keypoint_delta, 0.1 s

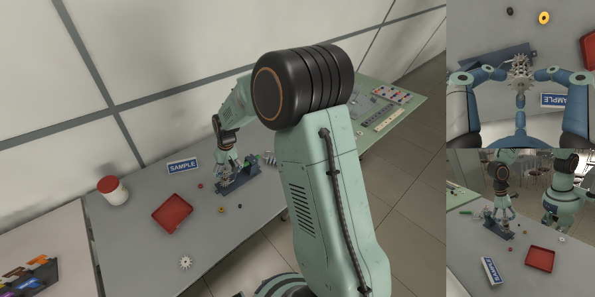R 9 620 461, 0 100 -1, -99 0 15, 49, tips 0 -33 134, 28 16 133, -28 16 134. Base. Camera 755, 0 73 69, 100 0 0

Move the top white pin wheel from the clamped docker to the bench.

R500500500494500501506500499t500505499i496498499m504498498 B500500500
